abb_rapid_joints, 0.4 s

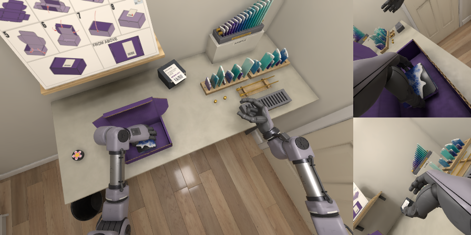R joints -10 39 102 131 -23 -2, 498 -274 1050, 38 93 0, 93 -38 0, 44, tips 15 17 124, 23 76 126, 5 76 125, -11 40 66, -27 38 59. L joints -2 -4 109 30 -92 -63, 394 156 883, 0 0 -100, -38 93 0, 85, tips 15 5 124, 25 -95 125, 5 -95 125, -15 -96 122, -37 -89 109. Torso joints 574. Base. Head 0 69. Camera 216 0 1661, 36 0 -93, 0 -100 0
T_ROB_R: MoveAbsJ [-10.4,38.9,101.9,130.5,-23.4,-2.4], vmax, fine, tool0;
T_ROB_R: g_MoveTo 44.5;
T_ROB_R: Set_thumb [14.6,17.0,124.5];
T_ROB_R: Set_index [23.1,76.4,125.7];
T_ROB_R: Set_middle [5.0,76.5,125.5];
T_ROB_R: Set_ring [-11.3,40.0,66.2];
T_ROB_R: Set_little [-27.1,38.1,59.3];
T_ROB_L: MoveAbsJ [-2.4,-3.6,109.3,30.4,-91.6,-63.4], vmax, fine, tool0;
T_ROB_L: g_MoveTo 85.1;
T_ROB_L: Set_thumb [14.7,5.1,124.4];
T_ROB_L: Set_index [24.9,-94.6,125.4];
T_ROB_L: Set_middle [5.0,-95.4,124.9];
T_ROB_L: Set_ring [-15.2,-95.9,121.7];
T_ROB_L: Set_little [-36.8,-88.8,108.7];
Set_torso [574.1];
Set_base [0.0,0.0,0.0];
Set_head [0.0,68.8];

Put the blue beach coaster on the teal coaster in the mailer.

T_ROB_R: g_MoveTo 44.4;
T_ROB_R: Set_thumb [14.5,17.2,124.4];
T_ROB_R: Set_index [23.3,76.6,125.7];
T_ROB_R: Set_middle [5.0,76.5,125.9];
T_ROB_R: Set_ring [-11.3,40.0,66.3];
T_ROB_R: Set_little [-27.2,38.0,59.3];
T_ROB_L: MoveAbsJ [-2.6,-3.5,108.7,30.5,-90.8,-63.9], vmax, fine, tool0;
T_ROB_L: g_MoveTo 70.9;
T_ROB_L: Set_thumb [15.7,0.6,124.9];
T_ROB_L: Set_index [24.9,-91.7,125.4];
T_ROB_L: Set_middle [5.0,-93.4,124.9];
T_ROB_L: Set_ring [-15.1,-93.6,121.9];
T_ROB_L: Set_little [-37.2,-88.8,108.6];
Set_base [-0.1,0.0,0.0];
